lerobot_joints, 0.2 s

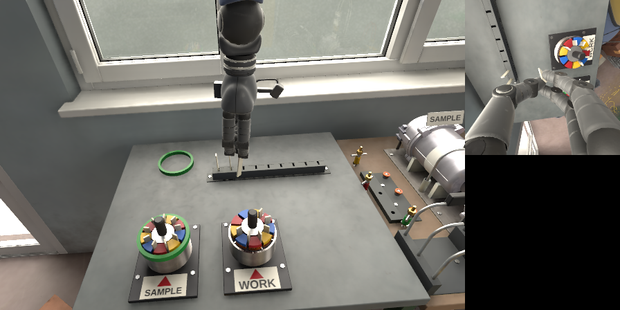R joints 98 36 -113 110 -68 1 23, 697 -145 215, -2 6 -100, -77 64 5, 0, tips 0 -5 175, 15 8 177, -15 4 175. Torso joints 842. Base. Camera 281 110 593, 67 -39 -63, -53 -85 -4
{"j1.pos": 97.8, "j2.pos": 35.8, "j3.pos": -112.9, "j4.pos": 110.3, "j5.pos": -67.7, "j6.pos": 1.3, "j7.pos": 23.0, "grip.pos": 0, "thumb_x.pos": 0.0, "thumb_y.pos": -5.3, "thumb_z.pos": 174.6, "index_x.pos": 15.2, "index_y.pos": 8.1, "index_z.pos": 177.5, "middle_x.pos": -15.2, "middle_y.pos": 4.1, "middle_z.pos": 175.2, "t1.pos": 842.4, "forward.pos": 0.0, "left.pos": 0.0, "turn_left.pos": 0.0}

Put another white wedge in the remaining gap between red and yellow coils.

{"j1.pos": 95.2, "j2.pos": 36.6, "j3.pos": -109.6, "j4.pos": 114.8, "j5.pos": -68.1, "j6.pos": -0.6, "j7.pos": 45.8, "grip.pos": 0, "thumb_x.pos": 0.0, "thumb_y.pos": 12.4, "thumb_z.pos": 164.6, "index_x.pos": 15.2, "index_y.pos": -10.8, "index_z.pos": 168.5, "middle_x.pos": -15.2, "middle_y.pos": -7.0, "middle_z.pos": 169.7, "t1.pos": 842.4, "forward.pos": 0.0, "left.pos": 0.0, "turn_left.pos": 0.0}
